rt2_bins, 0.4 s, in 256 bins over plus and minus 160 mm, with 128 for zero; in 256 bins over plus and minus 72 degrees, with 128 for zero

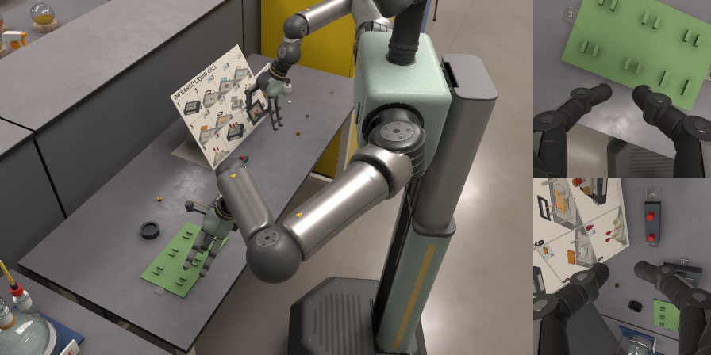R 432 -337 204, 48 9 -87, -80 45 -39, 22, tips 0 -21 145, 23 101 131, 0 19 146, -23 101 131. L 518 195 133, 45 -4 -89, -9 -100 0, 17, tips 0 18 145, 23 -102 129, 0 -17 146, -23 -102 129. Base. Camera 284 1030 1146, 6 -74 -67, -100 -8 0

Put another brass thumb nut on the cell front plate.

0 96 87 101 96 139 160 210 128 128 128 128 128 128 128 128 128 128 128 128 128 128 128 128 128 128 219 128 128 128 128 128 128 128 128 128 128 128 128 128 128 128
